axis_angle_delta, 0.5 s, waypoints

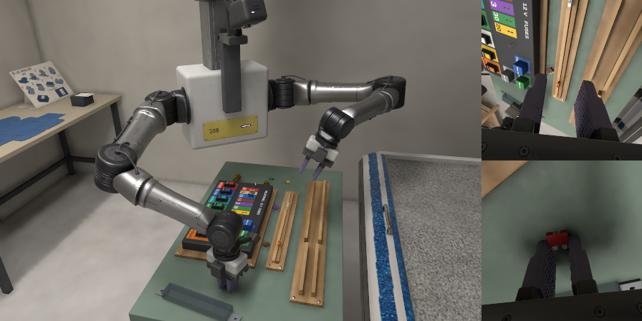R 580 -184 2, 0 0 -100, 83 56 0, 18. L 406 143 182, -14 -40 -91, 57 72 -40, 33. Base. Camera 1258 -381 705, -85 30 -44, 35 94 -2

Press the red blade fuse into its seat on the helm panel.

right position: 0.0 0.0 1.9; gripper: 0.0
base: 0.0 0.0 0.0
